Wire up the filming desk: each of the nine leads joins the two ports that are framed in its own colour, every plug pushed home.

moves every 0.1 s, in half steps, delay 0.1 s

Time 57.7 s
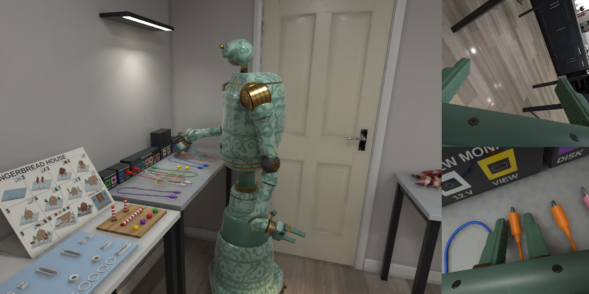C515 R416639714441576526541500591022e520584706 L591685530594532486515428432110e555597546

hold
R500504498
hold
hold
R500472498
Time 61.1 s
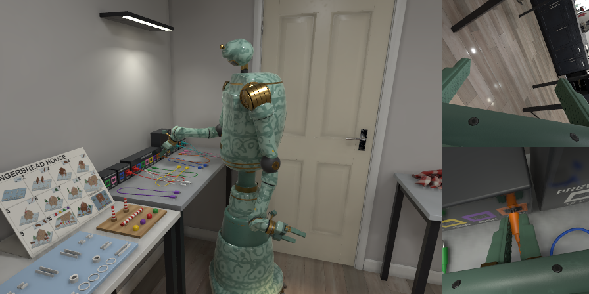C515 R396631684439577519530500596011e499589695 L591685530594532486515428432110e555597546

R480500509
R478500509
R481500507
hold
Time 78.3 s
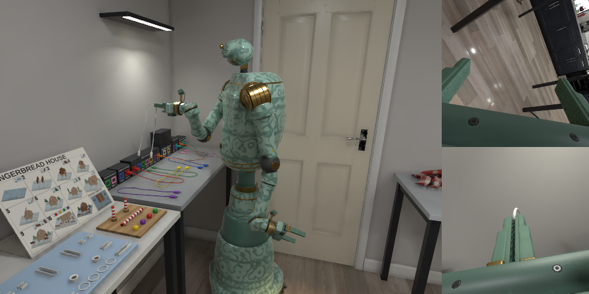C515 R410536611410491543543502590002e471585644 L591685530594532486515428432110e554597546

R500440502506500513500
R500446502504500511500
R498454502504500511500
R498462502505500509500
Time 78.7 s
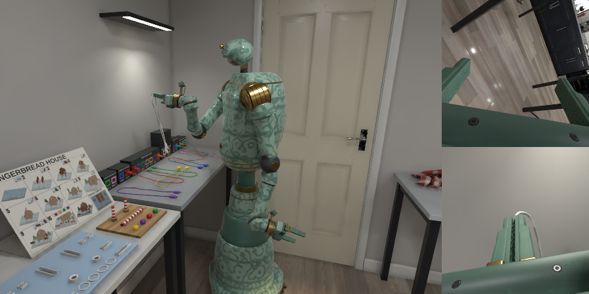C515 R410523612412481543543502590002e465580643 L591685530594532486515428432110e554597546

R500478500
R502492500
hold
hold
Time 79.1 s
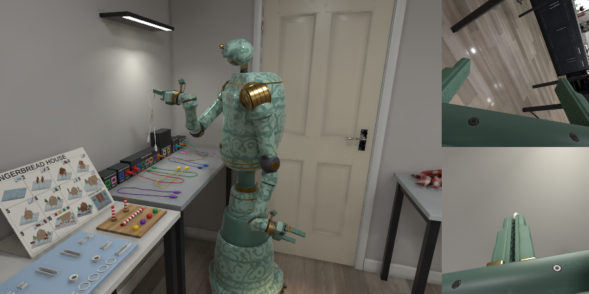C515 R410519612412478542543502590002e462578643 L591685530594532486515428432110e554597546

hold
hold
R500500500
hold
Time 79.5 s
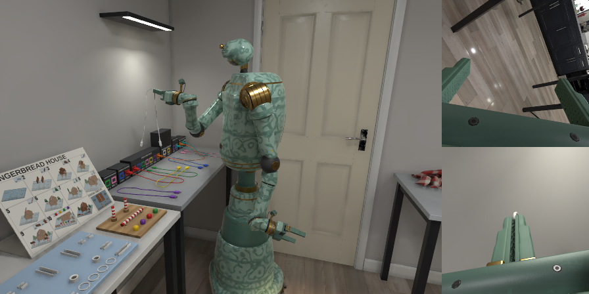C515 R410519612412478543543502590002e462578643 L591685530594532486515428432110e554597546

hold
hold
hold
hold
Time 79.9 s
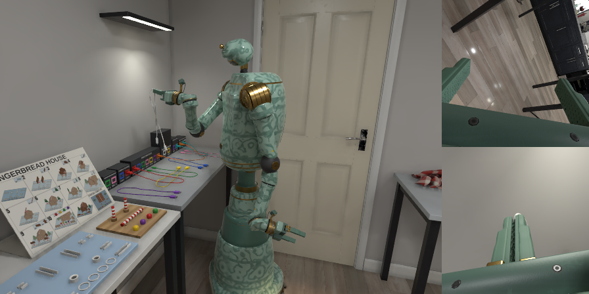C515 R410519612412478543543502590002e462578643 L591685530594532486515428432110e554597546

hold
hold
hold
hold
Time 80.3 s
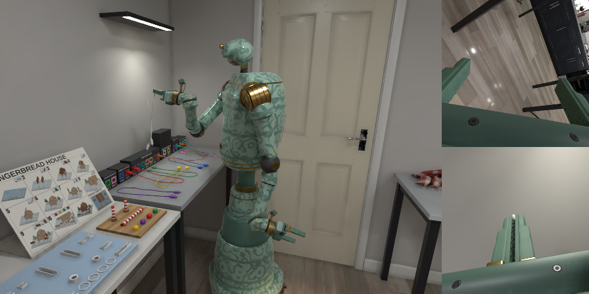C515 R410519612412478543543502590002e462578643 L591685530594532486515428432110e554597546

hold
hold
hold
hold
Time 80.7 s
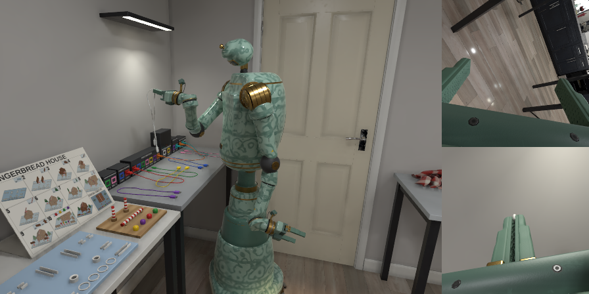C515 R410519612412478543543502590002e462578643 L591685530594532486515428432110e554597546

hold
hold
hold
hold
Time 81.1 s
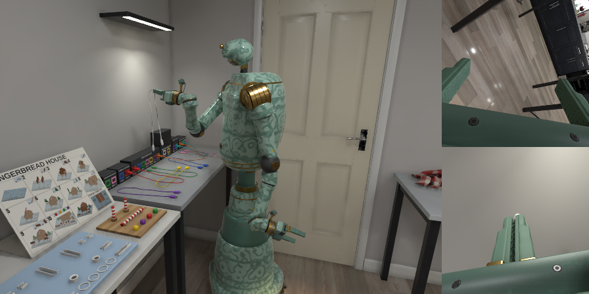C515 R410519612412478543543502590002e462578643 L591685530594532486515428432110e554597546

hold
hold
hold
hold
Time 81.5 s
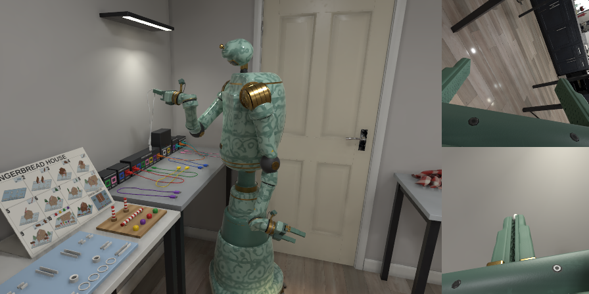C515 R410519612412478543543502590002e462578643 L591685530594532486515428432110e554597546

hold
hold
hold
hold
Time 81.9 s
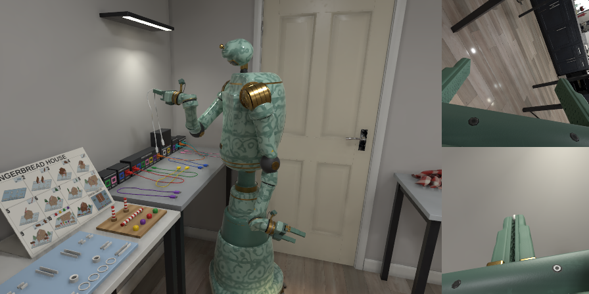C515 R410519612412478543543502590002e462578643 L591685530594532486515428432110e554597546

hold
hold
hold
hold
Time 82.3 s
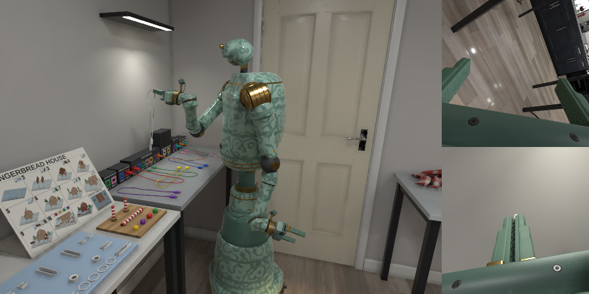C515 R410519612412478543543502590002e462578643 L591685530594532486515428432110e554597546

hold
hold
hold
hold
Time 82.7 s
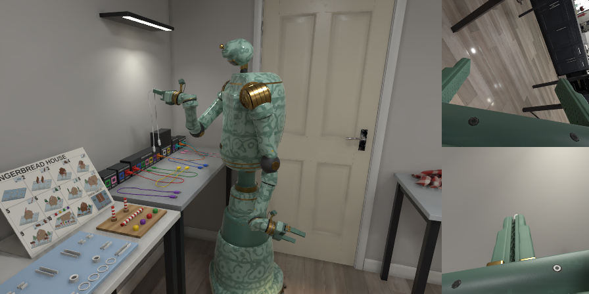C515 R410519612412478543543502590002e462578643 L591685530594532486515428432110e554597546

hold
hold
hold
hold
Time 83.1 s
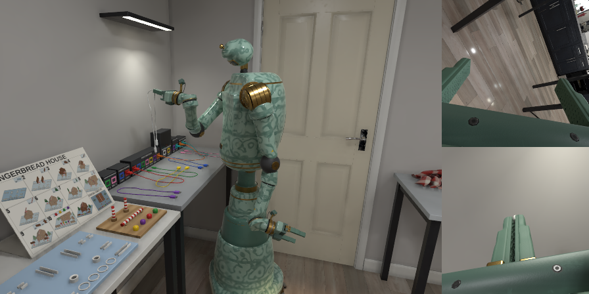C515 R410519612412478543543502590002e462578643 L591685530594532486515428432110e554597546

hold
hold
hold
hold
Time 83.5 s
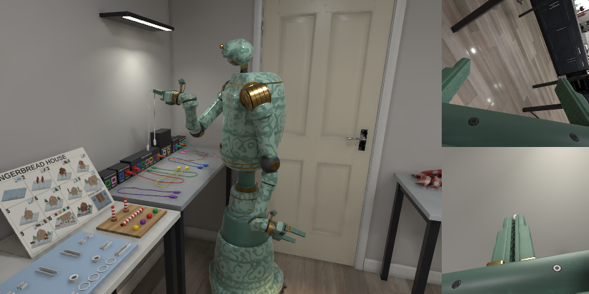C515 R410519612412478543543502590002e462578643 L591685530594532486515428432110e554597546

hold
hold
hold
hold
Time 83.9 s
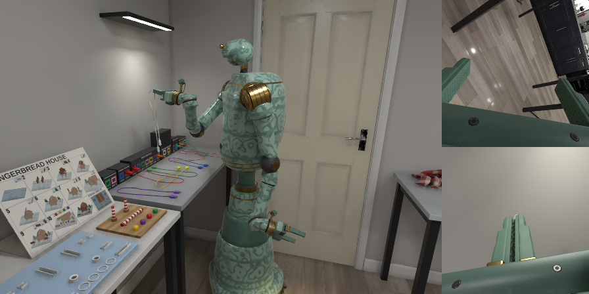C515 R410519612412478543543502590002e462578643 L591685530594532486515428432110e554597546

hold
hold
hold
hold
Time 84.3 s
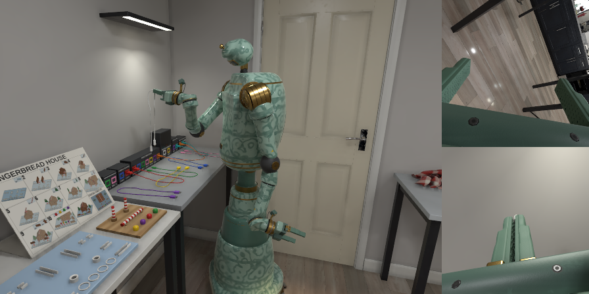C515 R410519612412478543543502590002e462578643 L591685530594532486515428432110e554597546

hold
hold
hold
hold
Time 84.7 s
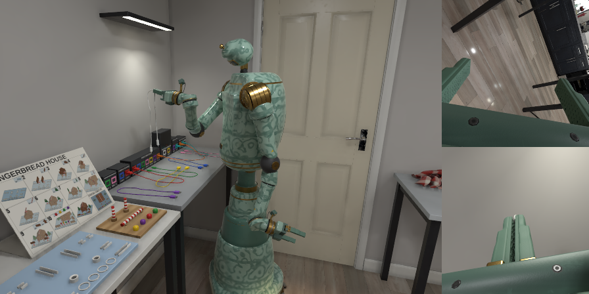C515 R410519612412478543543502590002e462578643 L591685530594532486515428432110e554597546

hold
hold
hold
hold
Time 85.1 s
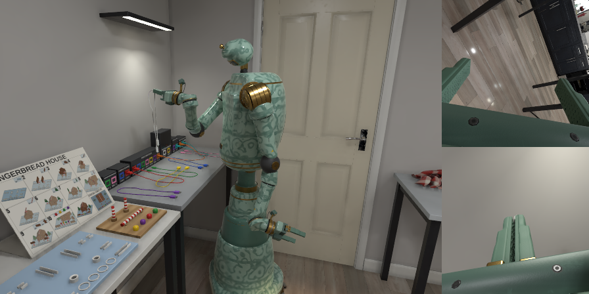C515 R410519612412478543543502590002e462578643 L591685530594532486515428432110e554597546

hold
hold
hold
hold
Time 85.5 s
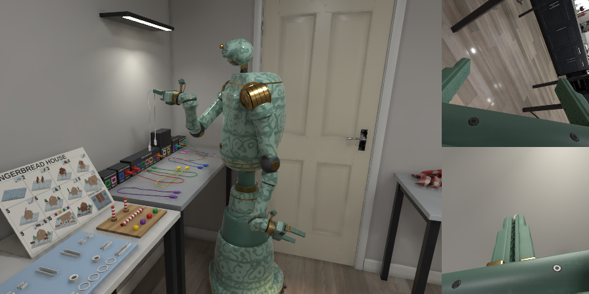C515 R410519612412478543543502590002e462578643 L591685530594532486515428432110e554597546

hold
hold
hold
hold
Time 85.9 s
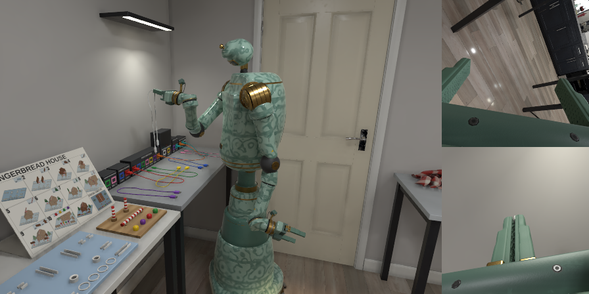C515 R410519612412478543543502590002e462578643 L591685530594532486515428432110e554597546

hold
hold
Le505500491
hold
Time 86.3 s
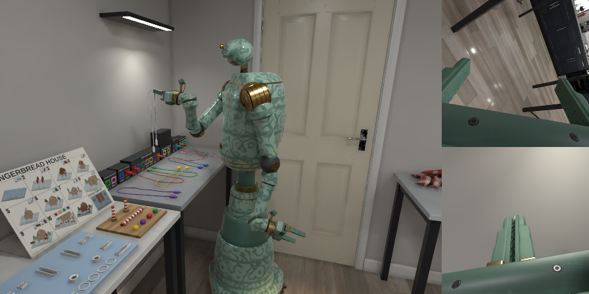C515 R410519612412478543543502590002e462578643 L591685530594532486515428432110e554597546

hold
hold
B498500500
B489497500
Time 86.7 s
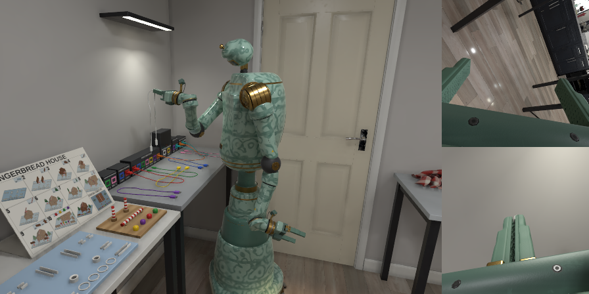C515 R410519612412478543543502590002e462578643 L591685530594532486515428432110e555597545

B475494500
R509496505500500502500 B462491500
B457490500
B461491500
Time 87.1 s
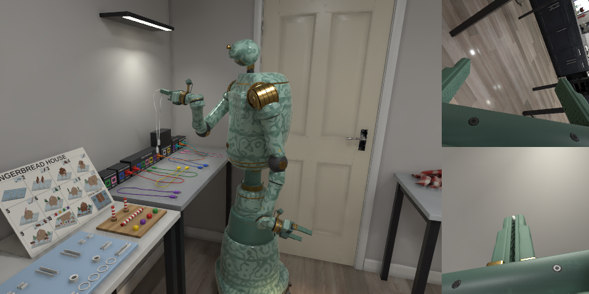C515 R421519617412478543543502590002e471578647 L603685535594532486515428432110e564597549

B474494500
hold
hold
hold
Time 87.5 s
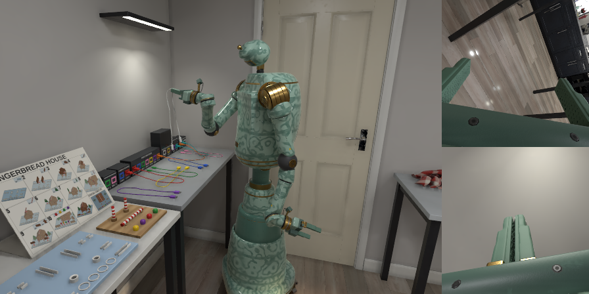C515 R430519621412478542543502590002e482578652 L612685539593533486515428432110e576597554

hold
hold
hold
hold
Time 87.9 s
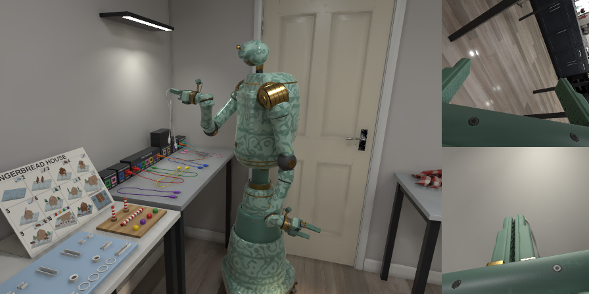C515 R430519621412478543543502590002e482578652 L611685539594533486515428432110e575597554

hold
R502498500
hold
R500500500
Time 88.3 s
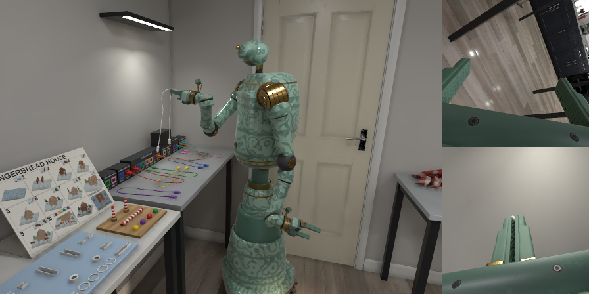C515 R430519621412478543543502590002e482578652 L611685539594532486515428432110e575597554

hold
R500500502
R490498523500496498500
R478500551503492496500
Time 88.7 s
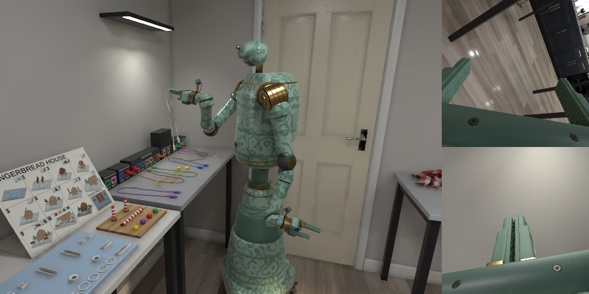C515 R429519621412478542543502590002e482578652 L611685539594532486515428432110e575597554

R468502580503490494500
R462504602503488494500
R465504612503488492500
R469506613503488490500
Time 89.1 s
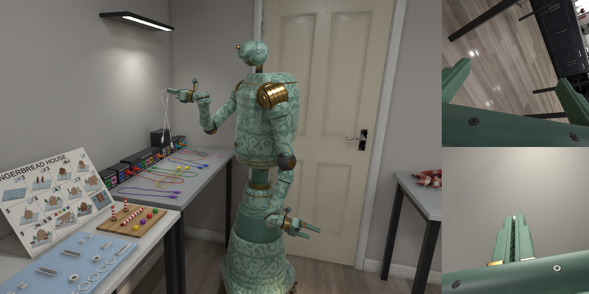C515 R422520640408481534535498594002e481579670 L611685539594532486515428432110e575597554

R475508613501490490500e527484629
R480510616500492490500
R486514619500492488500
R494516618500494488500
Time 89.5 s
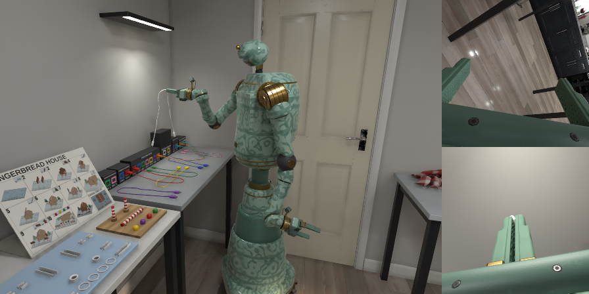C515 R416522665404488526527495596002e487576699 L611685539594532486515428432110e575597554

R502516620498496488500
R508518621496498485500
R516520622494500485500e607438595
R522522619494502485500e610460563
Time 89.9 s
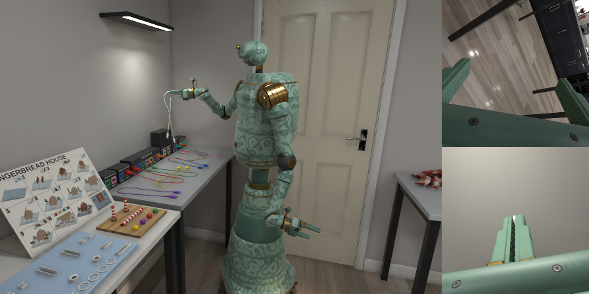C515 R417526691403498522522494597002e505564727 L611685539594532486515428432110e575597554

R529524616494504483500e605490530
R535524617494506483500e596512506
R541528617493506483500e592518496
R547530616493508483500e582516490
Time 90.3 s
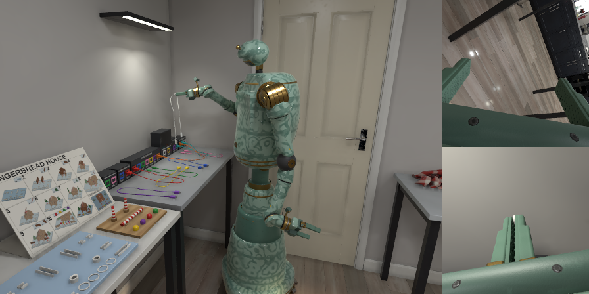C515 R423531716403512523522496597002e528560736 L611685539594532486515428432110e575597554

R551528607493508483500
R549526592492508485500
R543524575492508487500
R537520562494506489500
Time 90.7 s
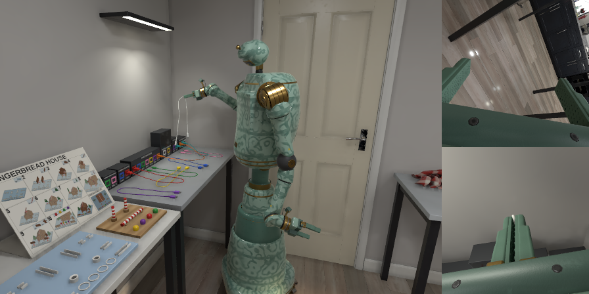C515 R433537738407525526526499596002e545561734 L611685539594532486515428432110e575597554

R531516549495504491500
R525512536495504493500
R513508520
R503502507
